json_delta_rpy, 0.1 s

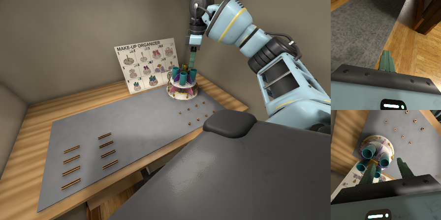R 514 -522 1054, 1 -1 -100, -59 81 -1, 61. L -161 268 388, -82 0 -57, 0 100 0, 0. Base. Head -41 47. Camera 178 -52 1299, 51 -44 -74, -66 -75 0

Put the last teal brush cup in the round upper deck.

{"right": {"position": {"x": -1.8, "y": 6.5, "z": 2.1}}}
